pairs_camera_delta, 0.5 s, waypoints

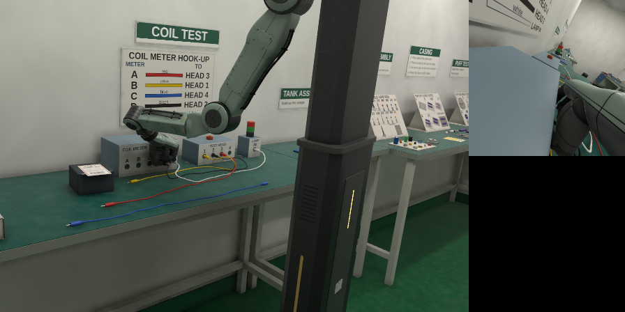R -279 35 1696, -9 89 45, 77 -23 59, 0, tips 17 42 128, 26 68 132, 8 54 76, -13 52 68. Base. Camera 510, 8 -97 -25

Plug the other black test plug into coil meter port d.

position x=+15 y=+11 z=-15 rotation rx=-1.9 ry=-2.3 rz=+0.1 grip=+8 thumb thumb_x=+4 thumb_y=-6 thumb_z=+0 index index_x=-2 index_y=+6 index_z=-1 middle middle_x=+0 middle_y=-2 middle_z=+9 ring ring_x=+0 ring_y=-1 ring_z=+6 | base forward=+0 left=+0 turn_left=+0.0
